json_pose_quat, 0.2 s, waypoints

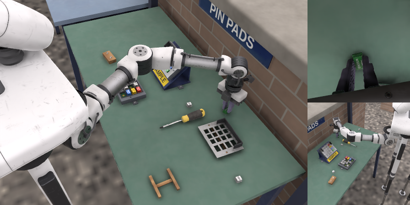R 853 -142 23, 1 -1 -100, 3 -100 1, 15. Base. Camera 107 -564 913, 43 53 -73, 78 -62 1
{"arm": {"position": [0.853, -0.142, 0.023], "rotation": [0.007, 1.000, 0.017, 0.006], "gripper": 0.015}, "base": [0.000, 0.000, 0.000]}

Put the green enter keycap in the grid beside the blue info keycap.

{"arm": {"position": [0.849, -0.137, 0.041], "rotation": [0.007, 1.000, 0.008, 0.006], "gripper": 0.010}}
